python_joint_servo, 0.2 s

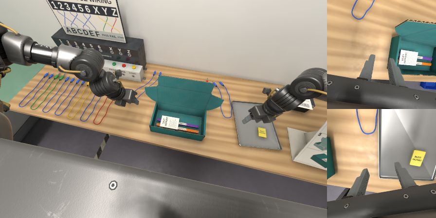R joints 85 47 -112 97 -59 -6 -60, 512 -341 127, 6 9 -99, 32 -95 -6, 58. L joints 90 46 -116 124 -49 -29 -24, 473 234 179, 34 -21 -92, -7 -98 20, 30. Torso joints 861. Base. Camera 118 14 742, 52 10 -85, 20 -98 0
right.servo_j([1.486, 0.820, -1.949, 1.693, -1.034, -0.099, -1.047])
right.gripper.move(0.058)
left.servo_j([1.566, 0.809, -2.016, 2.172, -0.853, -0.512, -0.422])
left.gripper.move(0.030)
torso.move(0.861)
base.move(0.000, 0.000, 0.000)

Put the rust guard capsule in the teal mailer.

right.servo_j([1.490, 0.851, -1.948, 1.531, -1.089, -0.030, -1.005])
